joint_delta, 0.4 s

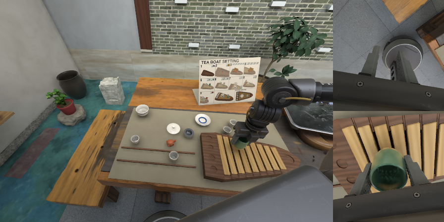R joints 109 78 -126 132 -74 -8 -15, 323 -454 112, 0 1 -100, -40 -91 -1, 57. L joints 137 62 -133 125 -78 17 -20, 400 430 260, 0 -1 -100, 24 -97 1, 32. Torso joints 743. Base. Head -18 46. Camera 126 -26 659, 65 -22 -72, -32 -95 0

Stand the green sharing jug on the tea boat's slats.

R502700578451398507279493 L497500499501502496501500 T502 E500500
